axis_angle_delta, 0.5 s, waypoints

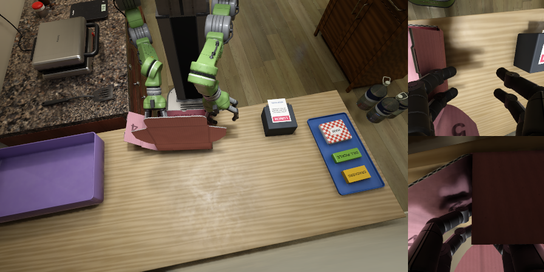R 537 -115 47, 75 -2 -66, 3 100 0, 0, tips 19 -5 146, 18 7 147, -18 6 145, -18 -6 146. L 542 167 142, 0 28 -96, 0 96 28, 58, tips 18 37 146, 18 -37 146, -18 -36 146, -18 37 147. Base. Camera 987 109 897, -43 -3 -90, 3 100 -4

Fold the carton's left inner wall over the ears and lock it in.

right position: 0.1 0.0 0.0; rotation: 0.00 -1.00 -0.09 0.6; thumb: 0.0 3.1 -2.1; index: 0.0 -4.6 -3.9; middle: 0.0 -4.2 -3.5; ring: 0.0 4.2 -3.6
left position: 0.0 -4.5 -3.2; rotation: -1.00 0.02 0.01 16.0; gripper: 5.8; thumb: 0.0 0.0 0.0; index: 0.0 0.0 0.0; middle: 0.0 -0.1 0.1; ring: 0.0 0.0 0.0
base: 0.0 0.0 0.0
